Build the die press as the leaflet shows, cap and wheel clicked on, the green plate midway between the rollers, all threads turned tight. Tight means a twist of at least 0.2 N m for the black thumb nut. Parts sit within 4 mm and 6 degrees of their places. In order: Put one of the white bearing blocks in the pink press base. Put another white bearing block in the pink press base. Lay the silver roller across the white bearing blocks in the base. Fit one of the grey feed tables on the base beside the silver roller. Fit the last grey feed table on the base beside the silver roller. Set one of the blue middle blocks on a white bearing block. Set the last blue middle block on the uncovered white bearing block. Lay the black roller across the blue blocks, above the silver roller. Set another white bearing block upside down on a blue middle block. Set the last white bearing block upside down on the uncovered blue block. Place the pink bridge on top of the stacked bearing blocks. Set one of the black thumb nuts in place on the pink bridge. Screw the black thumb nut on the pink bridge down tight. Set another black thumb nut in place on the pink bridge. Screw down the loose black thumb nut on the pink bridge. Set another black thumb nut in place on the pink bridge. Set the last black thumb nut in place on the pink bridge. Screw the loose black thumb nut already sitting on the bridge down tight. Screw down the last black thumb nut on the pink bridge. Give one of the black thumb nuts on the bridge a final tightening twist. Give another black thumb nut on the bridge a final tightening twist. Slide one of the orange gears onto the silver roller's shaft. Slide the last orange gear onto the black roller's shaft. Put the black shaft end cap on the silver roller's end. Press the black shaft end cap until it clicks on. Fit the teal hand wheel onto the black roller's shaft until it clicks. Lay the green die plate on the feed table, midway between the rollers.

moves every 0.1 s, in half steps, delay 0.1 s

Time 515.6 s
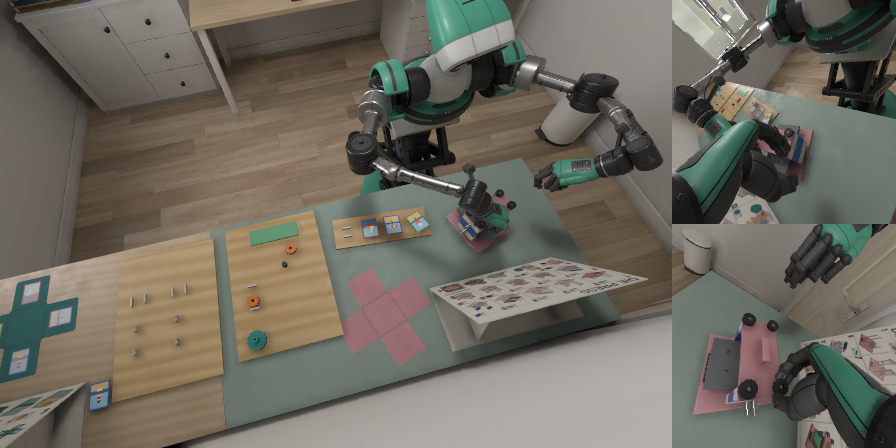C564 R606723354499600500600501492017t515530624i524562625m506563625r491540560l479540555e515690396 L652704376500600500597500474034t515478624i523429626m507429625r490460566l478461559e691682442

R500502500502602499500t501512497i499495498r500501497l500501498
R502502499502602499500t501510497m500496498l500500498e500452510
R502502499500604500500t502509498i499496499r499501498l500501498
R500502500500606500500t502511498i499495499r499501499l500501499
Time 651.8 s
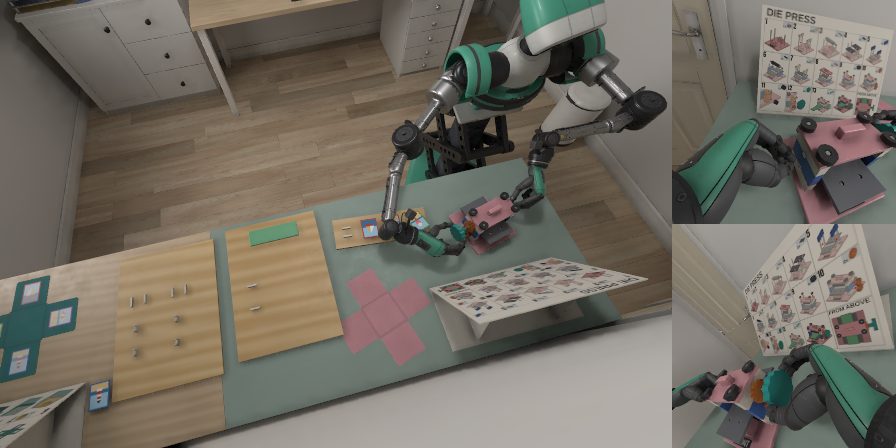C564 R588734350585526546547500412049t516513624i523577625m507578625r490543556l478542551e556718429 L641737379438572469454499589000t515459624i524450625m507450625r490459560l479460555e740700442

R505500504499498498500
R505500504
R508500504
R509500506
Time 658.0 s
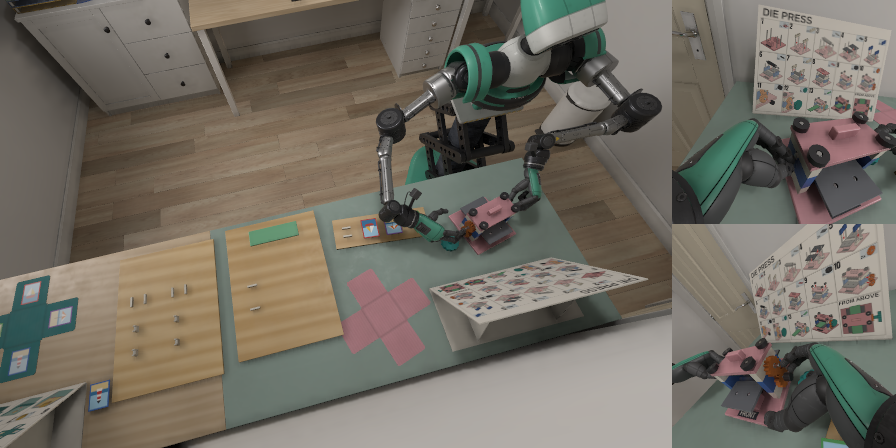C564 R588736362581541542546499411069t515505624i524589625m507589625r490540566l478539560e542716446 L638738377438572467453500588000t515460624i523452625m507450625r490459560l479460555e736701440

hold
hold
R496502498 Lt500496498
R495504496 Li501499500
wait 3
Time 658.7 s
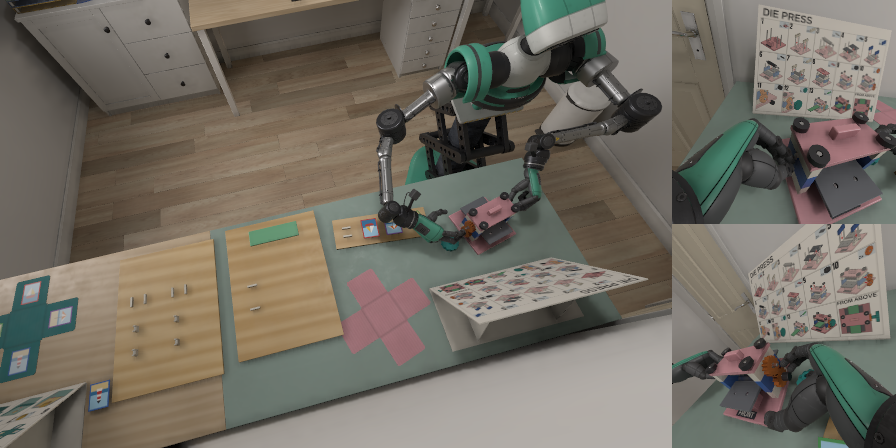C564 R588736361581541542546499411069t515505624i524589625m507589625r490540566l478539560e542716445 L638738377439572467453500588000t515460624i523452624m507451625r490459560l479460555e736701440

R498500501 Lt500496499
R500500503
R502500503
R505500504
R508500504502500499500
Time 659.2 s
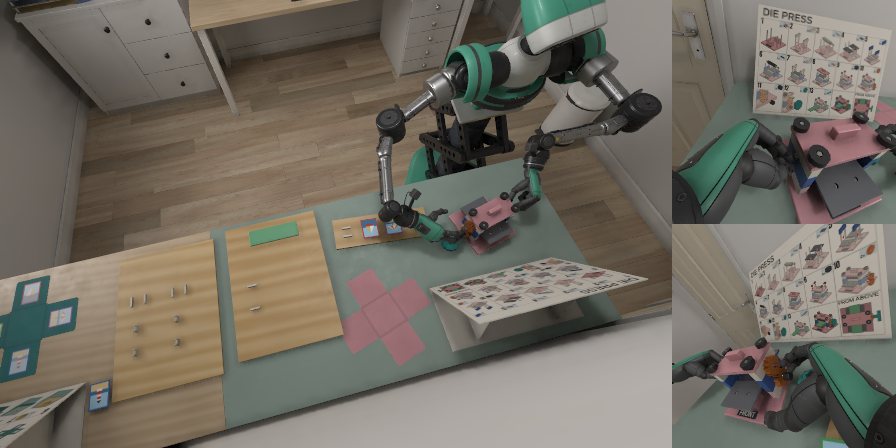C564 R588736362581541542546499411069t515505624i524589625m507589625r490540566l478539560e542716446 L638738377439572467453500588000t515460624i523452624m507451625r490459560l479460555e736701440

R509500506 L486500501
R509500506 L482500499
R510500507 L477498499
R510500507 L471498501t501496499
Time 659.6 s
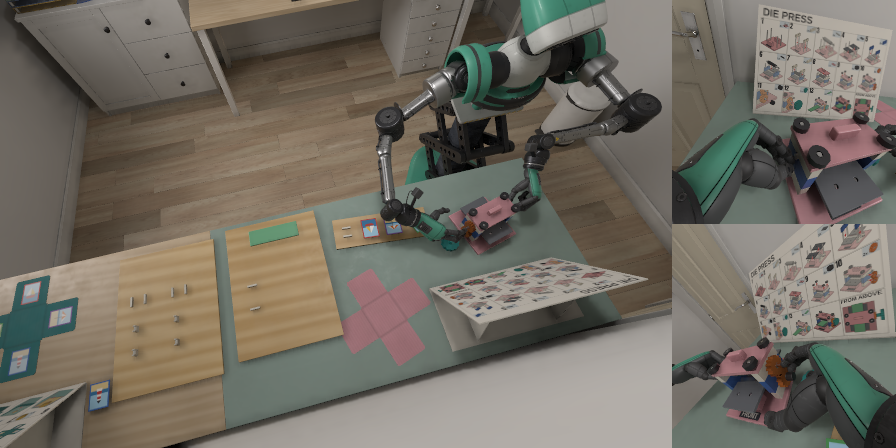C564 R590736363581541541545500411069t515505624i523589625m507589625r490540566l478539560e541715447 L638738377439572467453500588000t514460624i523453624m507451625r490459560l479460555e736701440

R512502506 L467496499
Ri503500501
R510504507 Lt501496499
Ri504501501 Li502496502
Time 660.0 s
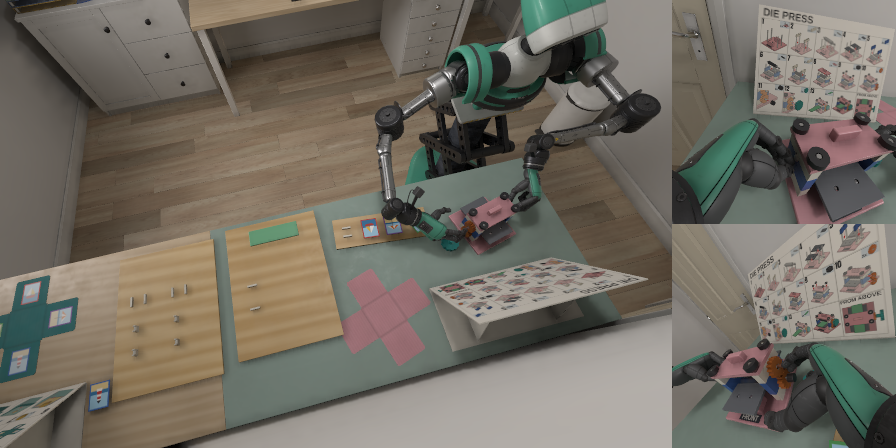C564 R590736362582541540544500410069t515505624i521588625m507589625r490540566l478539560e540715448 L638738376440572467452500588000t514461624i522454623m507451625r490459560l479460555e735701440

hold
Ri505501500 Lt500496499
Lt500497498
Ri506501501
R513502510 Li502495502
R514502512
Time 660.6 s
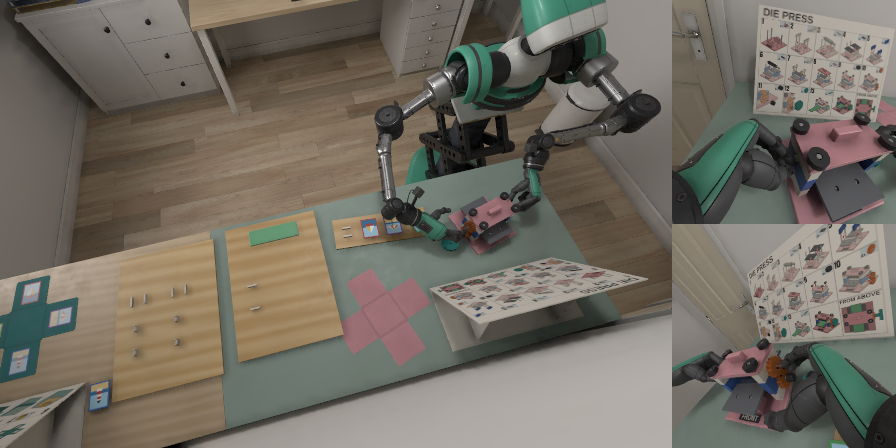C564 R590736362582541540544500410069t515505624i522589625m507589625r490540566l478539560e540715448 L638738376440572467452500588000t513462624i522454623m506451625r490459560l479460555e735701440

R520502513 L468496504500504503500i503494502
R524502515i505501500
R527502517 L467498502
R530502517 L464496502e480494493
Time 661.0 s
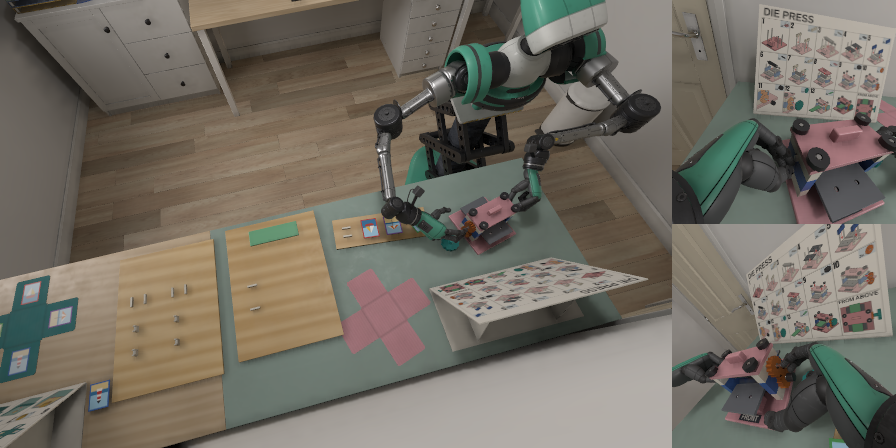C564 R590736363583541539542500409069t515505624i523589625m507589625r490540566l478539560e539714449 L638738376440573467451500587000t513462623i522455623m506452624r490459560l479460555e735701440

R529502519i506499501 L464496502
R519504516 L466496501t500497499
Ri504493501
Ri504491502
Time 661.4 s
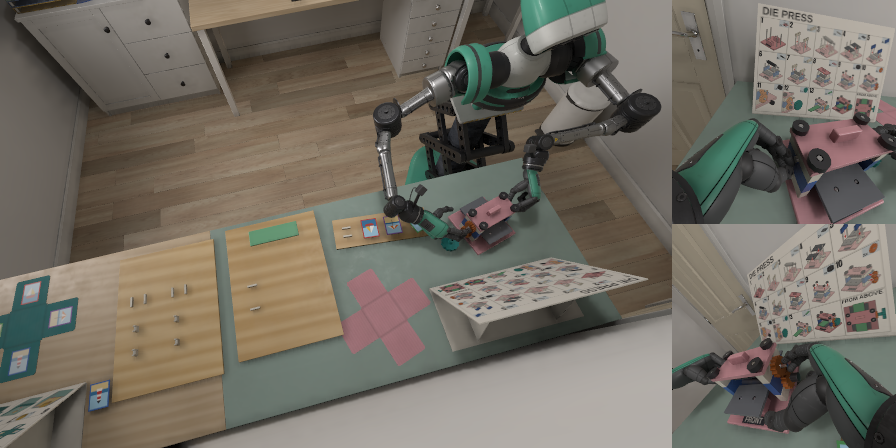C564 R592736363583541538542500409073t515505624i524596625m507589625r490540566l478539560e538713450 L637738376440572467452500588000t513463624i522456622m506452624r490459560l479460555e734700440

Ri504489502 Li503491504
Ri504488502 Li504491504
Ri504486501
Ri503484501 Lt501496499i504490504
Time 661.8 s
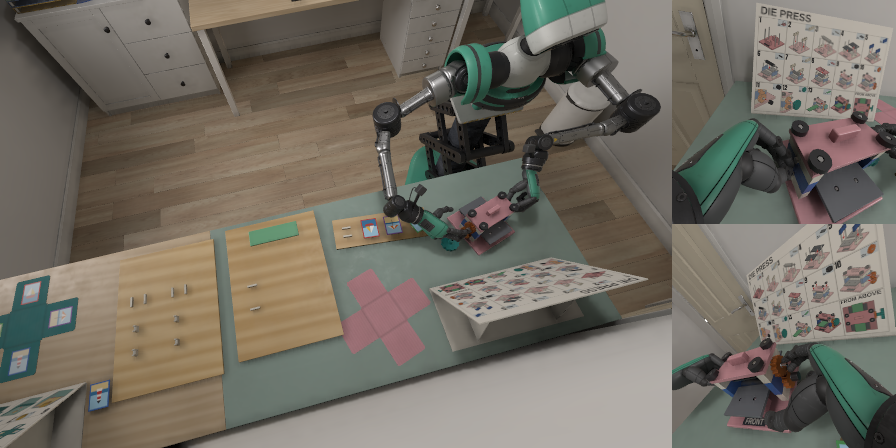C564 R592736363583541538541500409073t515505624i524597625m507589625r490540566l478539560e538713450 L637738376439572467452500588000t512463624i521457621m506452624r490459560l479460555e734700439

Ri503483501
Ri503482501
Ri503481501 L478494501
R515504516i502480501 L481494501t501497499
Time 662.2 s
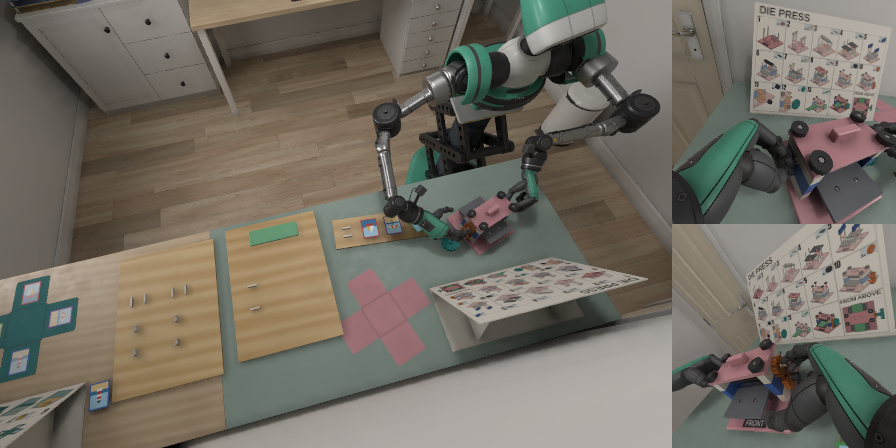C564 R592736363583541538541500409073t515505624i524596625m507589625r490540566l478539560e538713450 L636738376439572468453500588000t512464624i521458620m506452624r490459560l479460555e734700439

R508504511i502478501e509506486 L487496502
R498504507i502477501 L492496503i505488505
R486502501i501477500 L500496503
R476504495i499479500 L507498502
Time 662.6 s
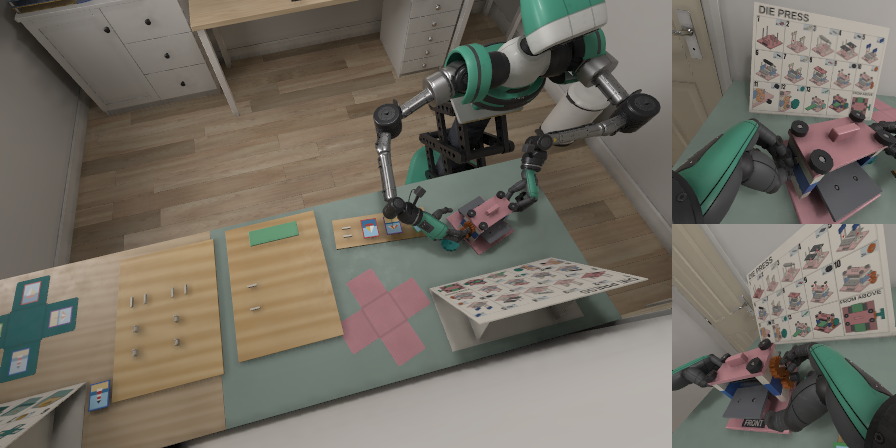C564 R591736362583540539543500410071t515505624i527592625m507589625r490540566l478539560e539714448 L636738376438572468453499589000t512463623i522457621m506452624r490459560l479460555e734701440

R468504491i496483499 L511500502i503492504
R468504487i497499500 L512500503i501497502
R474500485i498513500 L515498506
R479500488i499516500 L518496507t500497500i499502500
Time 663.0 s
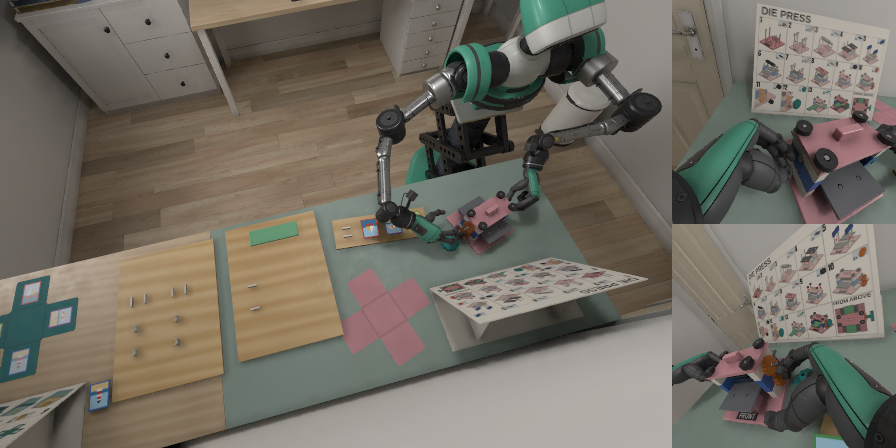C564 R585736361581540542546500411061t515505624i525572625m507589625r490540566l478539560e543716444 L638738377438572468454500589000t513462623i526448625m506451625r490459560l479460555e736701440

R484498492i499512500 L515496506
R489498496 L509496506t500497499i499502499
R493500498 L507498502i499502499
hold
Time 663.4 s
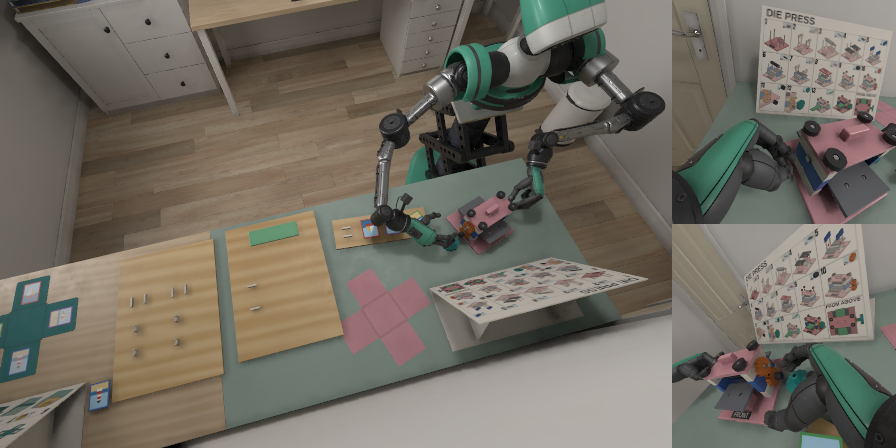C564 R581736359581540542546500411069t515505624i524588626m507589625r490540566l478539560e545717441 L641737378438572468453500588000t513461624i525450625m507451625r490459560l479460555e739701442

hold
hold
hold
Li499501500
Lt499497500
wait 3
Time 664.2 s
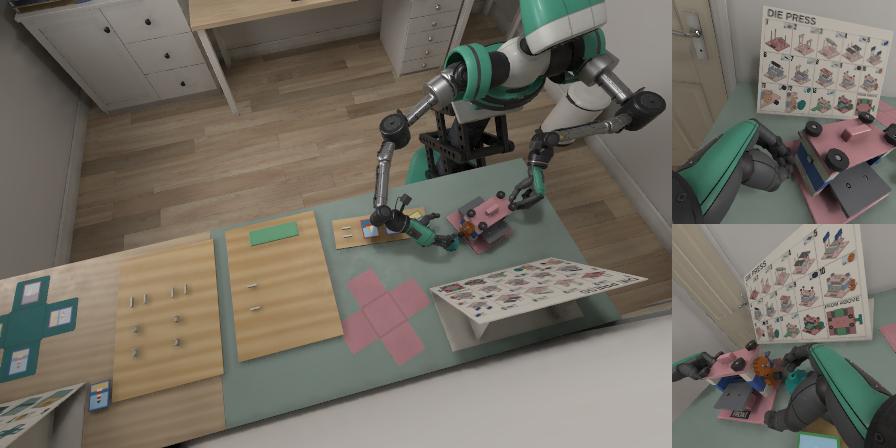C564 R581737358581540542546500411069t515505624i524589626m507589625r490540566l478539560e545717441 L641737379438572468453500588000t513461624i523451625m507451625r490459560l479460555e740701442

hold
R503498500
R504496502
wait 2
R503498490502498496500
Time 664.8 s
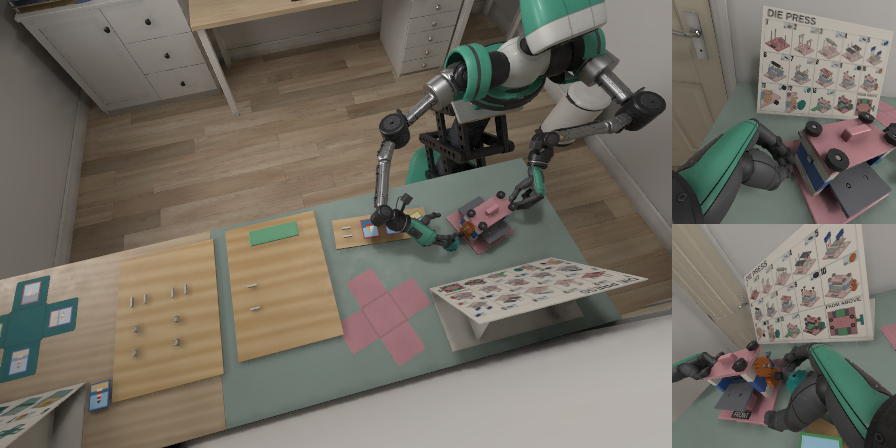C564 R582736359581540542546500411069t515505624i524589626m507589625r490540566l478539560e545717441 L641737379438572468453500588000t513461624i523451625m507450625r490459560l479460555e740701442

R509498481504496492500
R516496468508494484500 L500498500
R522494459510492480500
R527494463510492480500
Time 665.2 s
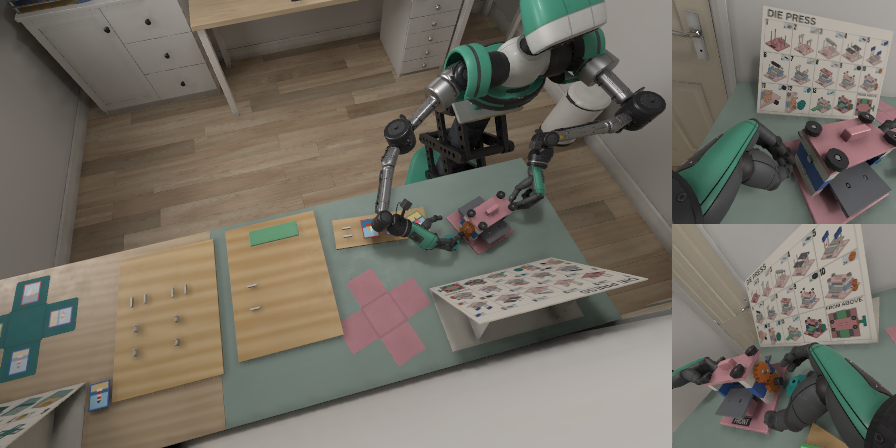C564 R583736355583533546548500413069t515505624i524589626m507589625r490540566l478539560e552718434 L641737379438572468453500588000t513461624i523451625m507450625r490459560l479460555e740701442

R529494476509494486500
R527498493506496491500
R524498505
R516498511
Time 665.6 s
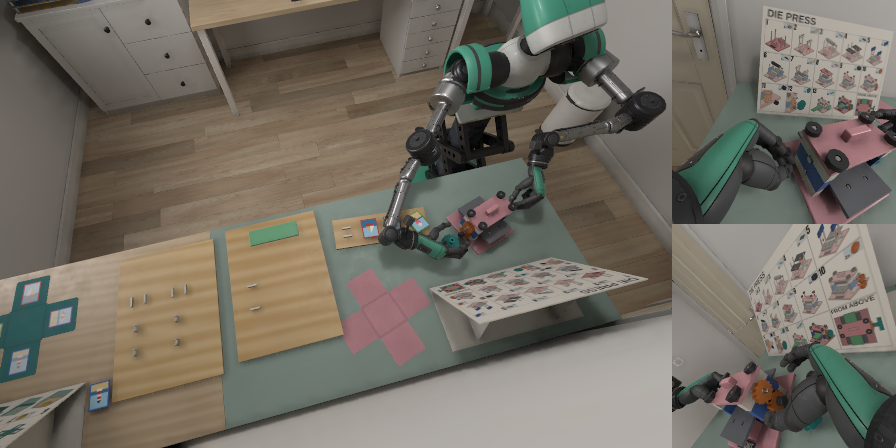C564 R589735349583520551552499415069t515505624i524589626m507589625r490540566l478539560e567715421 L641737378438572468453500588000t513461624i523451625m507450625r490459560l479460555e740701442

R511498512t500503500i500499500m500498500
R508500507t500506500i500496500m500495500 Lt499497499
R505500504
R503498500t499505500i500496500m500495500
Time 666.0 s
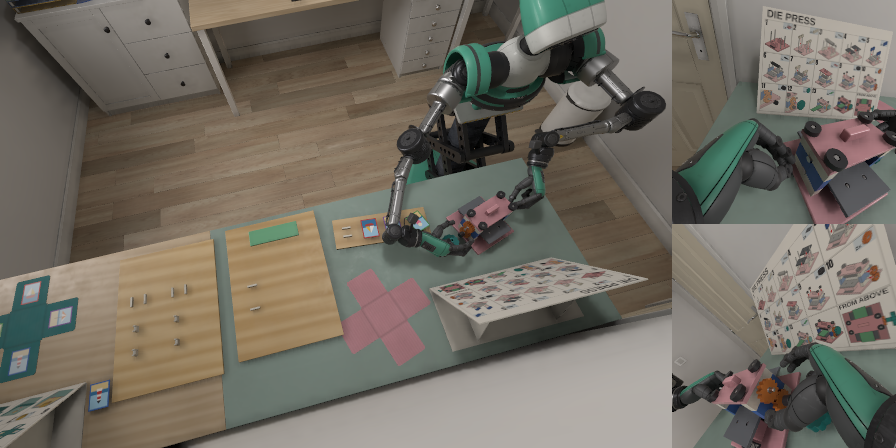C564 R592734351583520551553499415065t516507624i524587626m506587625r490540566l478539560e561720426 L641737379438572468453500588000t513461624i523451625m507450625r490459560l479460555e740701442

Rt499504500i500495500m500495500
Rt500504500m500495500
Rt500504500i500495500m500495500
Rt500504500i500495500m500495500
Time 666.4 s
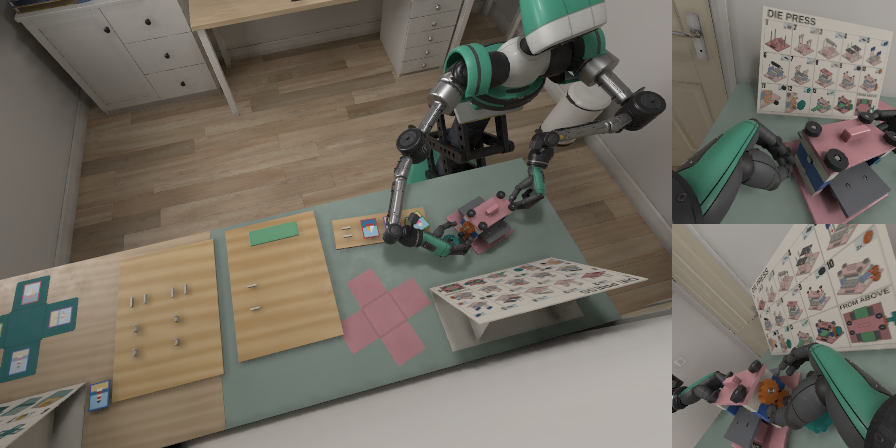C564 R592734351583520551552499415053t515513624i524582626m506580625r490540566l478539560e560720427 L641737379438572468453500588000t513461624i523451625m507450625r490459560l479460555e740701442

Rt500504500i500495500m500495500
R497500500t500504500i500495500m500495500
R496500498t500504500i500494500m500496500
R495498496t500504500i500494500m500495500
